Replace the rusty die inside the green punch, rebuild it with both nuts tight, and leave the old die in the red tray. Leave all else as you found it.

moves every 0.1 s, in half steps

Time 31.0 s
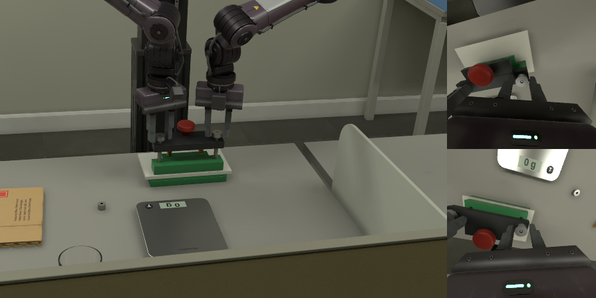C528 R478704645500600500410500456033e416593645 L511704653500600500599500484033e570613692

R499498504500616500500 L499498502500616500500e498468482
R501500504500616500500 L501498503500616500500
R501500503500616500500 L501498503500616500500
R499500502499616502500 L501500503500616500500e496470482
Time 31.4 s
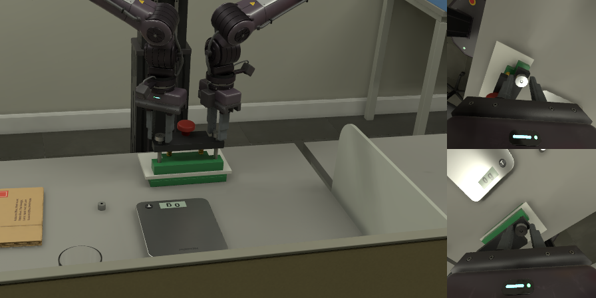C528 R478704645500600500409500542033e412600647 L511704654500600500550500413033e570607688

R499498502499616502500e495524509 L499500502500616500500
R499498502500614500500 L499498502500616500500
R499498502500616500500 L499498502500616500500
R499500504500616500500 L501498503500614500500
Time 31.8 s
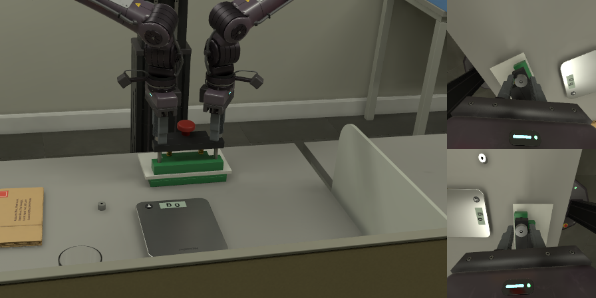C528 R478704645500600500476500597033e410606650 L511704653500600500464500407033e568600685

R501498503500616500500 L501498503499616502500e489466483
R501498503500616500500e499520508 L501498503500616500500
R499500502500616500500 L501498503500616500500
R500498500500616500500e501516509 L499498502500616500500e479464482
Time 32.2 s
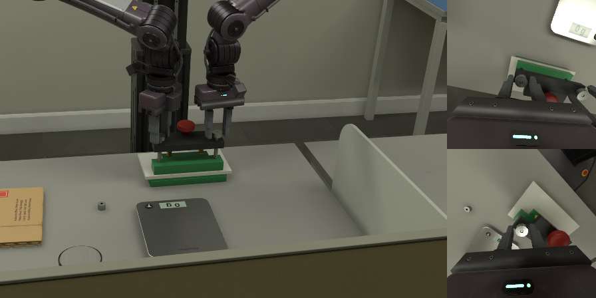C528 R477704645500600500560500580033e408611653 L512704654500600500405500469033e566592681

R499498502500616500500e506506502 L499498502500616500500
R501498503500614500500 L499498502500614500500e486480491
R501500504500614500500 L501498503500614500500e500498500
R501500503500598500467 L501498503499598502467
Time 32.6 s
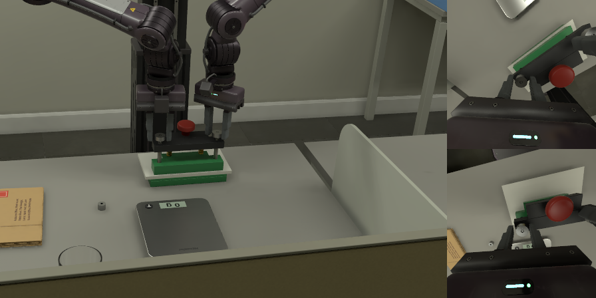C528 R477704645500600500599500515033e407614654 L511704653500600500410500544033e563587679

R501498503500552500500 L501500503499552502500
R501498503500514500500 L501500503500514500500
hold
hold
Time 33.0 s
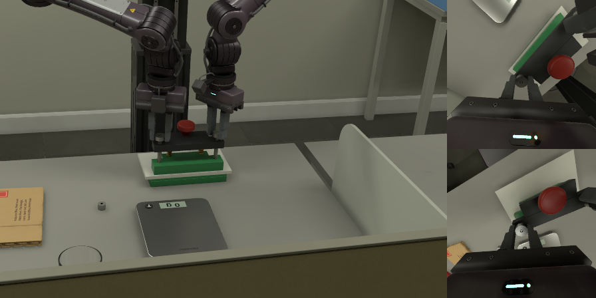C528 R478704645500600500600500492025e407616655 L511704654500600500423500564024e562586679

hold
R499498502500482500500 L499498502500482500500
R499498502500436500500 L499498502500436500500
R499498502499400502500e510476484 L499498502500398500500
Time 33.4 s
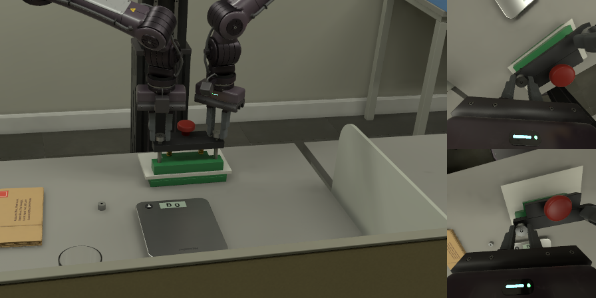C528 R478704645500600500597500524025e408615655 L512704654500600500407500536024e564588680

R499498502499386502500 L499498502500386500500
R499498502500384500500 L499498502500384500500
R499498502500384500500 L499498502500384500500
R499498502498384499500e514472484 L499498502500384500500
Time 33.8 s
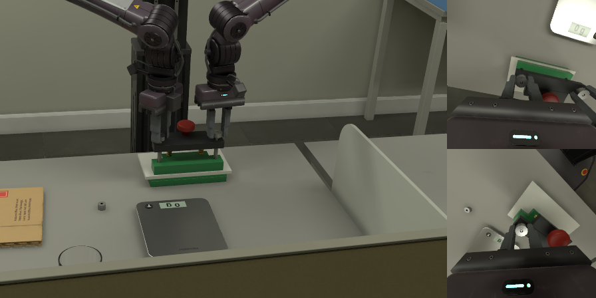C528 R478704645500600500543500590025e409609652 L512704654500600500413500450024e568597683

R499498502498384499500 L499498502500384500500
R499498502500384500500 L499498502500384500500
R499498502500384500500 L497498501500384500500e502530513
R499498502498384499500 L497498501500384500500
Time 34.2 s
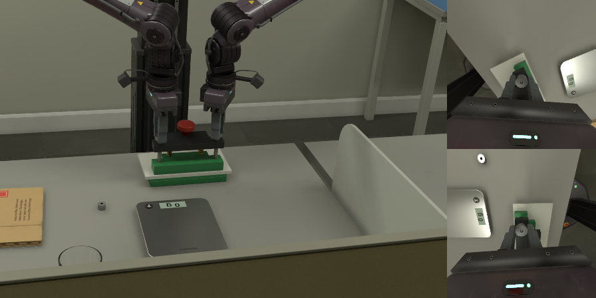C528 R478704645500600500457500590025e411603649 L512704654500600500484500401024e570604687

R499498502498384499500e517470487 L497498501500384500500
R499498502500382500500 L497498501500384500500
R499498502500384500500 L497498501500384500500
R499498502498384499500 L497498501499384502500e498512506
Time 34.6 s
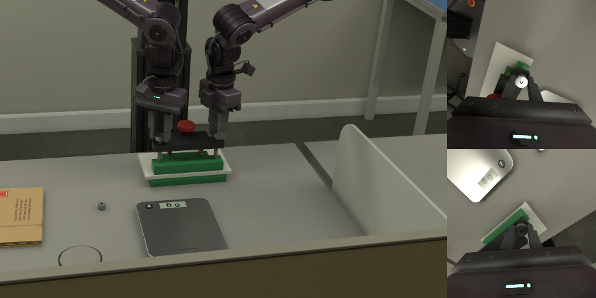C528 R478704645500600500406500534025e414597646 L512704654501600500558500419024e570611691

R499498502498384499500 L497498501499384502500e500500500
R499498502500384500500e525464490 L497498501500384500500e497496497
R499498502500384500500 L498498499500384500500
R499498502500384500500 L498498499500384500500e500518511
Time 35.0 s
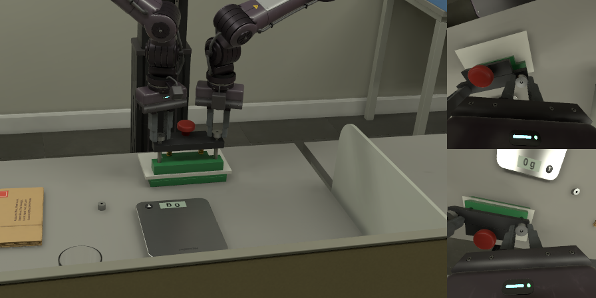C528 R478704645500600500415500448025e419589644 L512704654500600500600500494024e570612691

R499498502500384500500e510486497 L498498499500384500500
R499498502500402500500e500500500 L500498500500402500500
R499498502500448500500 L500498500498448499500
hold
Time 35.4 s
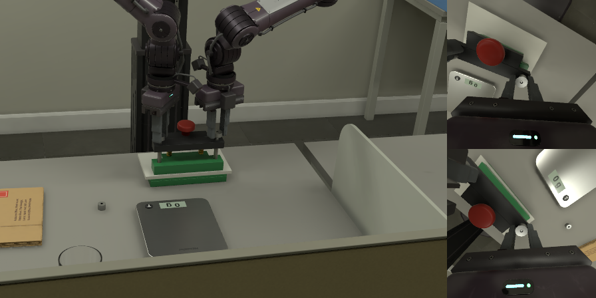C528 R478704645500600500466500406025e420588644 L512704654500600500582500558024e570616694

hold
R499498502500500500510 L500498500500500500510
R499498502500500500508 L500498500500500500509
hold
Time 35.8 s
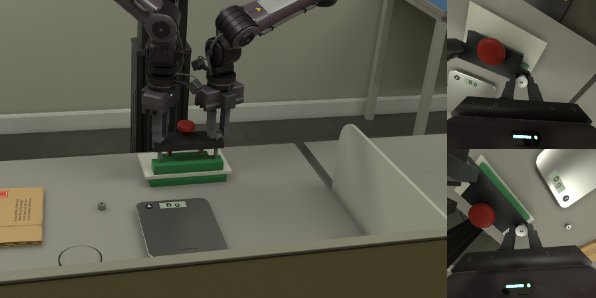C528 R478704645500600500466500406029e420588644 L512704654500600501581500558024e570616694

hold
hold
hold
hold
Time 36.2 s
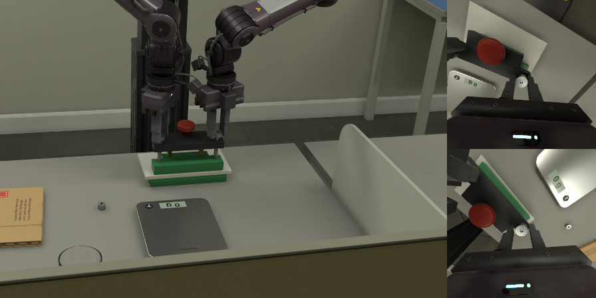C528 R478704645500600500466500406033e420587644 L512704654500600501581500558030e570616694

hold
R499500502500504500500 L499498504498504499500
R499498502500540500500 L499498504500542500500
R499498502500586500500 L499500504500588500500
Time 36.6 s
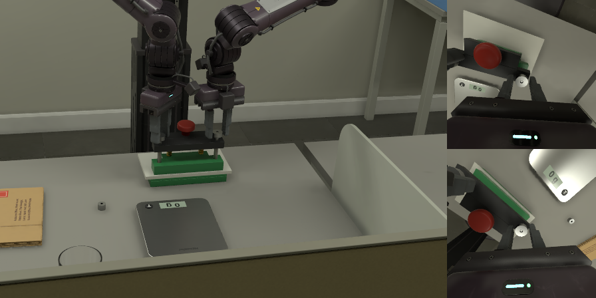C528 R478704645500600500446500416033e419589644 L512704653500600500592500538033e570615693

R499498502500610500500 L499500502500610500500e501472484
R499500504500616500500 L501498503500616500500
R499500502500616500500 L500498500500616500500
R499498502500616500500 L499498502500616500500e498470482
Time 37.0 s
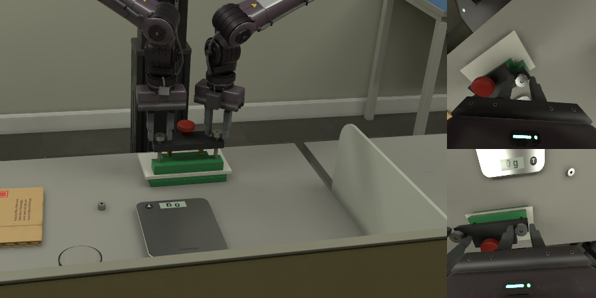C528 R478704645500600500401500488033e414596646 L511704653500600500588500453033e570609690

R499498502500616500500 L501498503500616500500
R501500503499614502500e493526508 L501498503500616500500
R499500502499616502500 L499498502500616500500
R501498503500616500500 L499498502500614500500e489466482
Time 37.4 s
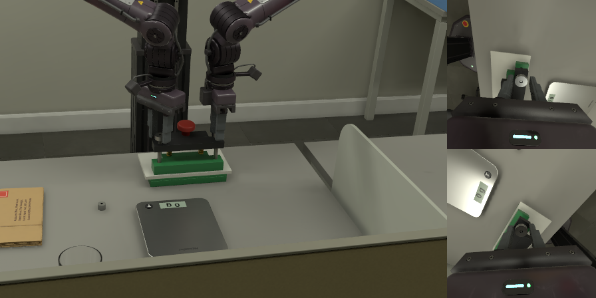C528 R478704645500600500428500570033e411603648 L511704653500600500519500402033e570603686

R501498503500616500500 L499498502500614500500
R499498502500616500500 L499498502500616500500
R499500502500616500500e497522509 L499500504500616500500e487466483
R499500502500616500500 L501498504500616500500
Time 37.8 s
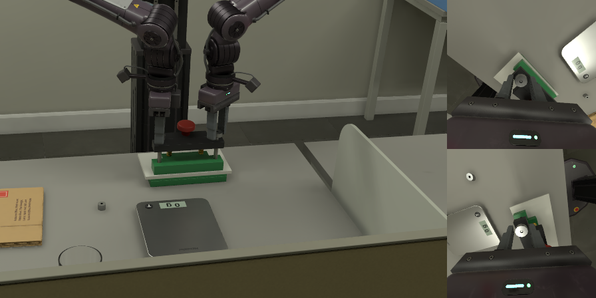C528 R478704645500600500509500600033e409608651 L511704654500600500436500423033e567595682

R501498503499616502500 L501498503500616500500
R501498504499616502500e501516509 L499498502500616500500e479462482
R501498503500614500500e502504501 L501498503500616500500
R500498500498614499500 L501498503500616500500e486480491
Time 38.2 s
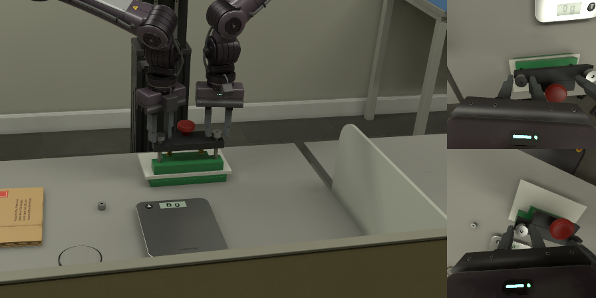C528 R478704645500600500576500565033e408612653 L511704654500600500400500491033e563587679

R499498502500616500500 L499500502502614501500e498500499
R501498504500614500467 L501498503502612501467e505510504
R501500503500576500500 L501498503500576500500
R501500503500528500500 L502500501499528502500
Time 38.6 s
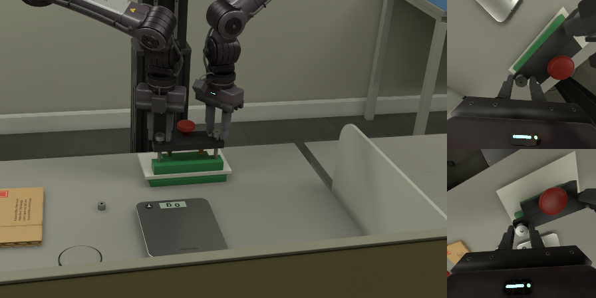C528 R478704645500600500600500492025e408615655 L511704654500600500423500564028e563587679

L499500502499506502500
hold
hold
R499498502500496500500 L501500503500496500500
R499498502500460500500 L499500502500460500500
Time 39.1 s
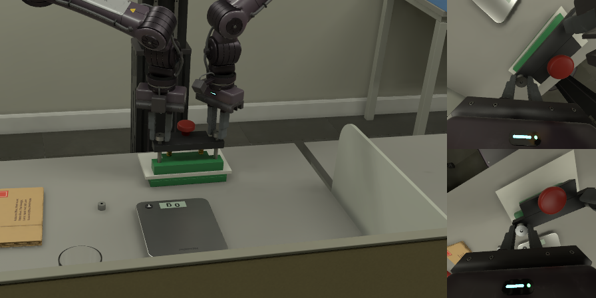C528 R478704645500600500600500493025e408616655 L511704653500600500423500564023e563587679

R499498502500414500500 L499498502500412500500
R499498502500390500500e506474483 L499498502500388500500
R499498502500384500500 L499498502500384500500
R499498502500384500500 L499498502500384500500
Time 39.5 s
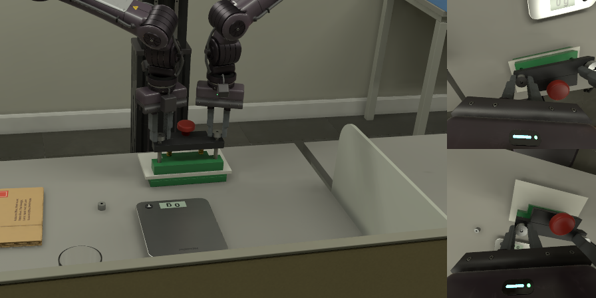C528 R478704645500600500577500563025e409611652 L512704653500600500400500492023e567594682

R499498502500384500500 L499498502501384498500
R499498502500384500500e509472486 L499498502500384500500
R499498502500384500500 L499498502500384500500
R499498502500384500500 L497498501500384500500
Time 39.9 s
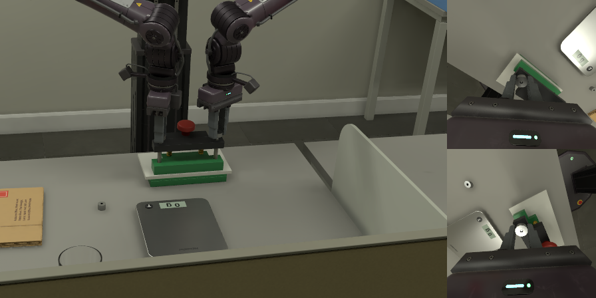C528 R478704645500600500500500600025e410606650 L512704654500600500443500418023e570602686

R499498502500384500500 L497498501500384500500
R499498502500384500500e513470486 L497498501500384500500e499526510
R499498502500384500500 L497498501500384500500
R499498502500384500500 L497498501500384500500
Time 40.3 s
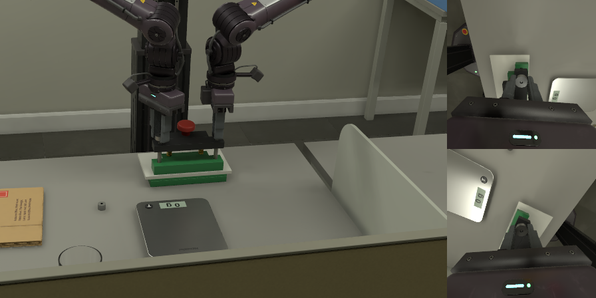C528 R478704645500600500422500563025e413600647 L512704654500600500528500404023e571609690

R499498502500384500500e517468489 L497498501500384500500e497510503
R499498502500384500500 L497498501500384500500e495498496
R499498502500384500500 L497498501500384500500e497498497
R499498502500384500500 L497498501500384500500
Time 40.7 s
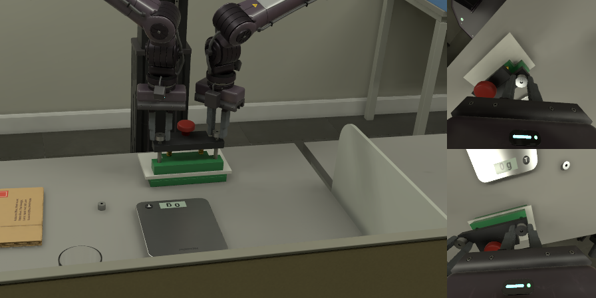C528 R478704645500600500401500490025e416593645 L512704654500600500588500452023e570611690

R499498502500384500500 L499498502500386500500
R499498502500384500500 L500498500499384502500e497522514
R499498502500386500500e514480496 L500498500499386502500
R499494502500424500500 L500496500498424499500
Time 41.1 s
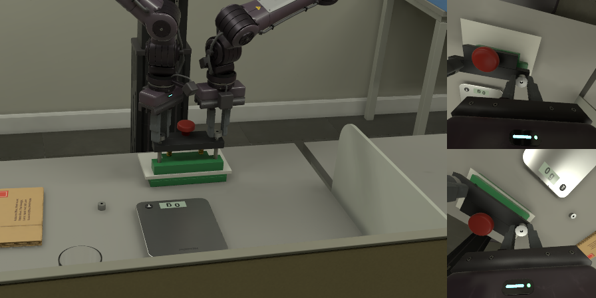C528 R478704645500600500455500411025e420587643 L512703654499600501588500547023e570616694

R499492502500472500500 L500492500
R499492502 L499492502500496500500
R499496502500500500500 L499496502
L499498502500500500500
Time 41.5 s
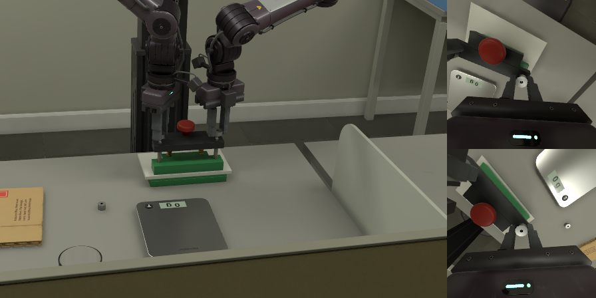C528 R478703645500600500466500406025e420586643 L512703654500600500582500558023e570616694

hold
hold
R499490502500512500500 L499488502500504500500
R499480504500524500500 L501476498500510500500e504478489
R488478509500534500500 L508476477498514499500e500464477
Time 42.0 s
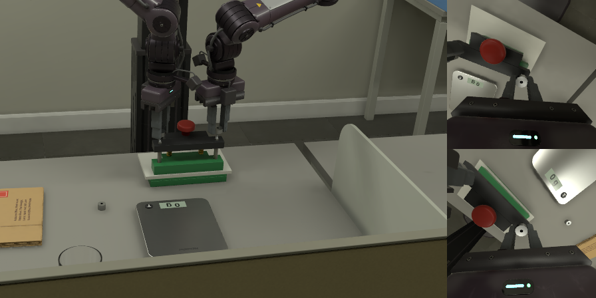C528 R478701645500600500458500409025e419585643 L512700653500600501584500555023e571614693

R475480517500540500500 L516484448498516499500e490466473
R448488533500548500500 L519516433500520500500e473484474
R419496550500556500500 L520552431500524500500
R407508561500566500500 L515584450498524499500
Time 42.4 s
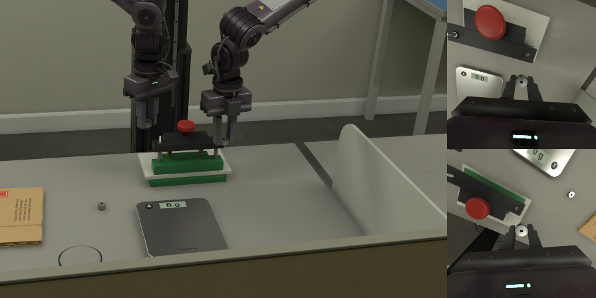C528 R467698651500600500428500431025e406586646 L516704639500600500591500542023e566610688

R411518560500574500500 L507608479498524499500
R436542543500586500500 L503610499498520499500
R466570524500596500500 L501596503497514501500
R488590511500600500500 L503568503499508502500
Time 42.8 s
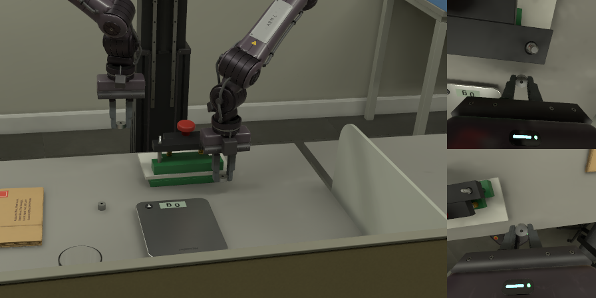C528 R452708661500600500401500489025e392594652 L516727636500600500596500528023e555619688

R499596504499600502500e514568513 L503540503
R502588501500578500500e521558512 L501518503
R501576503498550499500
R501556503498526499500
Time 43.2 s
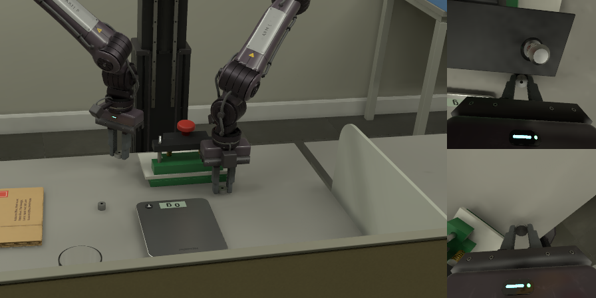C528 R452726661500600500410500543025e396608656 L517732636500600500596500526023e551621688

R501534503500508500515 L500500506500500500517
R502514501
L502500505500500500500
R500500500
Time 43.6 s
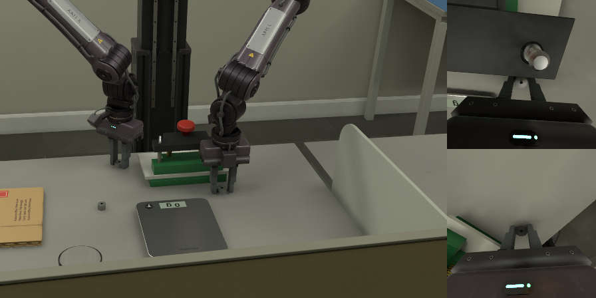C528 R452733661500600500413500550027e397611656 L517733637500600500597500526038e551621688

L501498503
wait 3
R501498503
hold
R503498503
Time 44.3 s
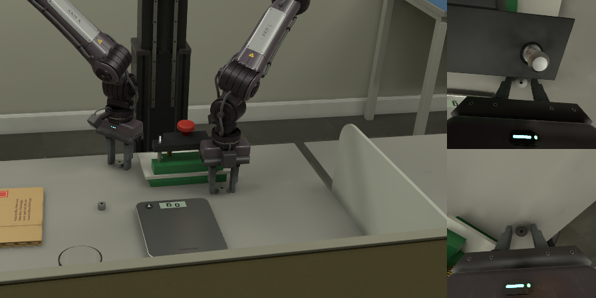C528 R452733661500600500413500550040e397611656 L517733637500600500597500526040e551621688

hold
hold
hold
R499482502 L501478503
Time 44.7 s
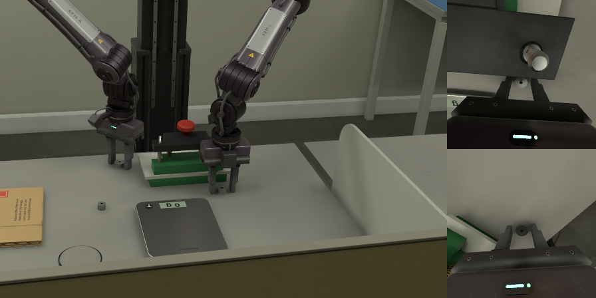C528 R452732661500600501413500549040e397611656 L517732637500600500597500526040e551621688

R499462502 L501452503
R502432501 L501418503
R503406503500502500500e473452493 L499390504500504500539
R505390498500508500500e473446493 L494376511500520500500
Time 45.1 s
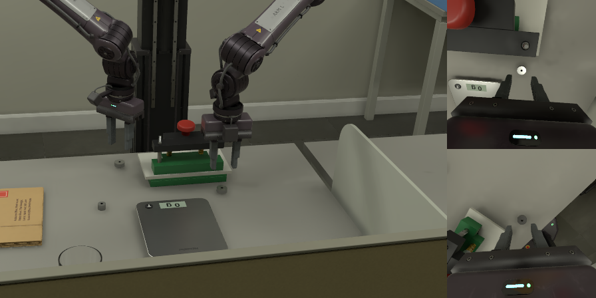C528 R452715661500600500414500551040e392604656 L516712637500600499597500523040e561615688

R508390488500518500500e481450493 L488380521500540500500
R518408468500542500500 L478412533500570500500e522436480
R528432450500566500500 L470450543503596499500e507442479
R533462442502578501500 L467478546503606499500e495464483
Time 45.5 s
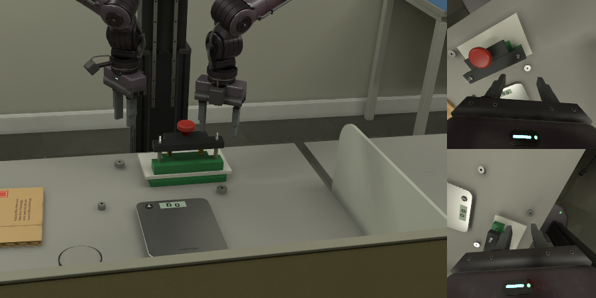C528 R457698652501600500439501579040e389595654 L511696644500600499594500465073e567602685

R534488440502578501500 L465494547502608501500e490476486
R526498456499558502500 L466500548500608500500
R517498476499536502500 L469500546500602500500
R508498490500518500500 L475498536500578500500
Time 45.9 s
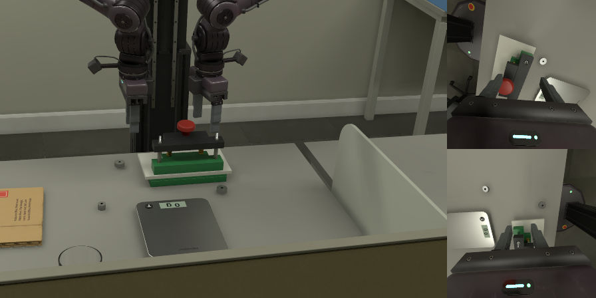C528 R462697643500600500473500596040e395597652 L504696653500600500542500409079e565597682

L483498524500550500500
L494498513500524500500
hold
L502498501500500500500
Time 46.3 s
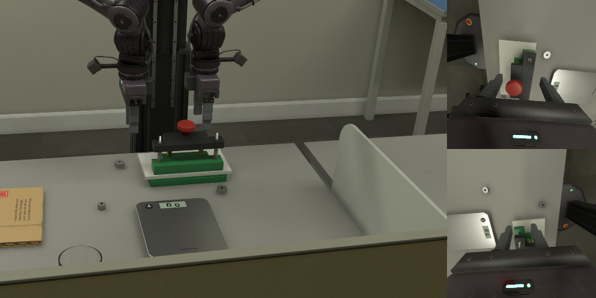C528 R461697643500600500474500597040e395597652 L502696655500600500526500403079e564596681

hold
hold
hold
R501498503 L501512503
L501526503
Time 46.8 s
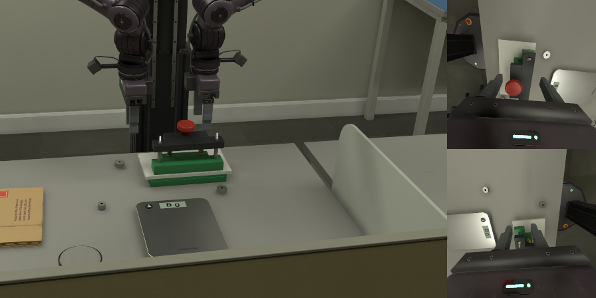C528 R461697643500600500474500597040e395597652 L502697655500600500526500403079e564597681

L501544503
L499556502e483524500
L501548503
L501532503
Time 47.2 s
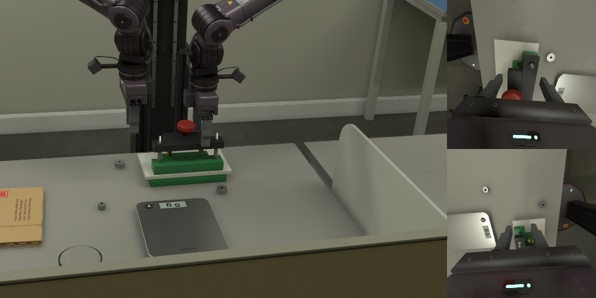C528 R461697643500600500474500597040e395597652 L502708655500600500526500403079e561602682

L501516503
hold
hold
L501498503500500500460
L502498501500500500460
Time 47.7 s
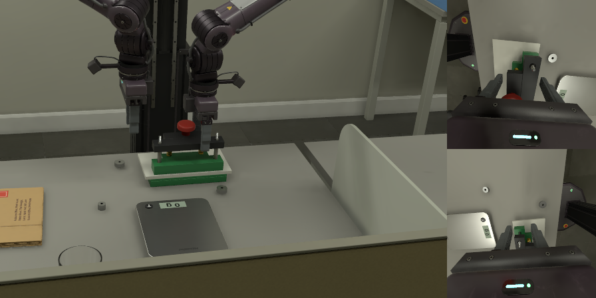C528 R461697643500600500474500597040e395597652 L502710655500600500526500404079e560603682

L502498501500500500460
L501498503
L501498503500500500460
L501498503500500500460
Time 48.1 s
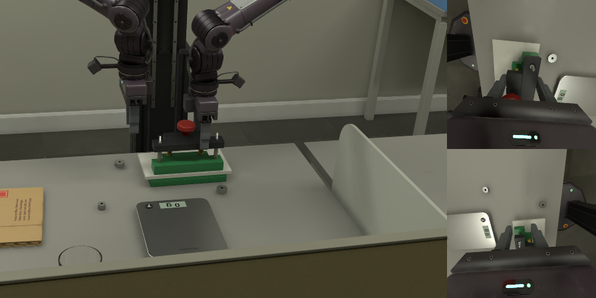C528 R461697643500600500474500597040e395597652 L502710655500600500526500404060e560603682

L501498503500500500490
L501498503500500500490
L501498503497500501490
hold
L501498503500500500500
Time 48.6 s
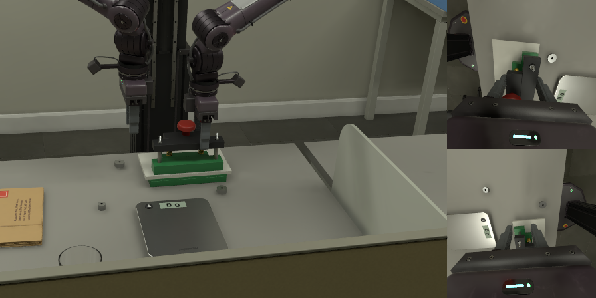C528 R461697643500600500474500597040e395597652 L502710655500600499526499404060e561603682

hold
hold
L501480503
L501462503
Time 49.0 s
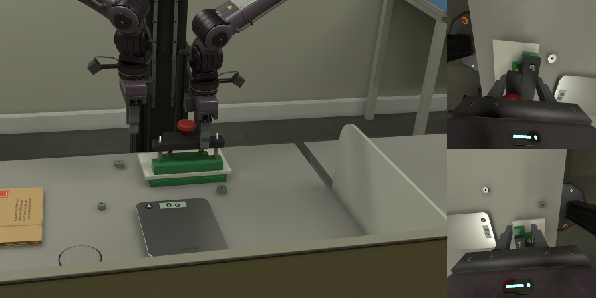C528 R461697643500600500474500597040e395597652 L502709655500600500526500404060e561602682

L502448501
L510444497
L536460483
L566482462
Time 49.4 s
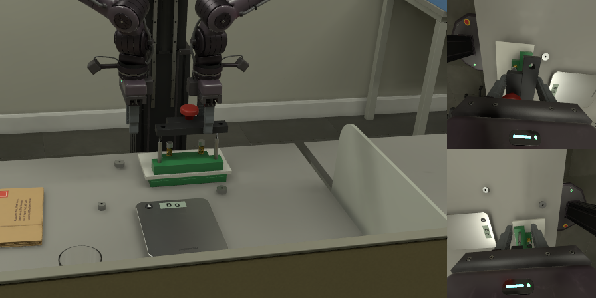C528 R461697643500600500474500597040e395597652 L505698653500600500526500404060e565597682

L593494446e536476512
L609498436e537476515
L614500434e531484515
R502498505500500500540 L612504435e519490511
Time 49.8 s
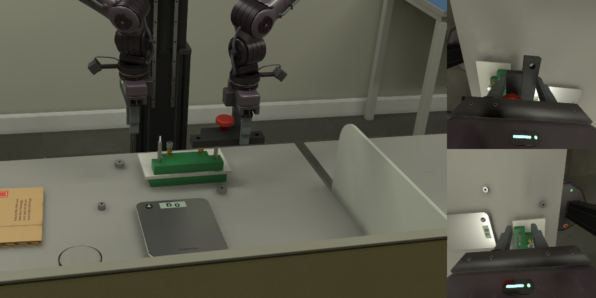C528 R462697643500600500474500597040e395597652 L528698639500600500526500404060e573592685

R516498508500500500540 L595524446
R536502512500500500540 L571552459
R569504520498500499540 L539590480
R596506527498500499540 L513616494
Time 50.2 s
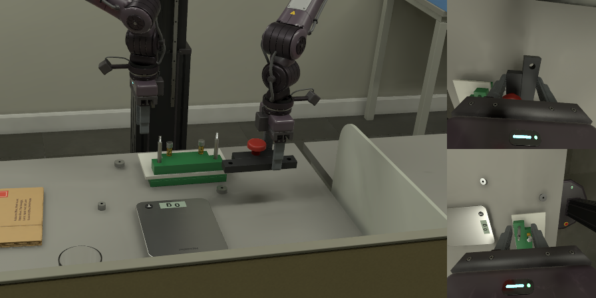C528 R467698645500600500474500597040e402599649 L544707630500600500526500404060e570598685

R605506532500500500540 L499612502
R601506531500500500540e605516490 L496592505
R578504525500500500538 L496562505
R547502516 L496532505498500499520
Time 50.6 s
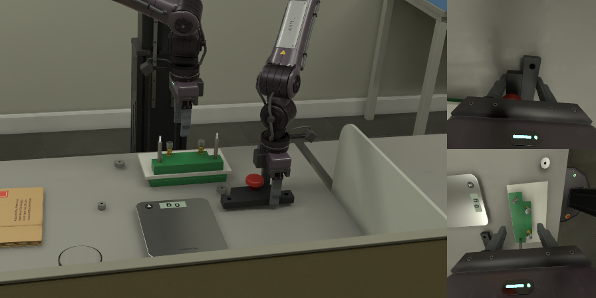C528 R492699651500600500474500597072e423603647 L545731629500600500526500403060e557612685

R520500509 L494510504
L494502504
hold
hold
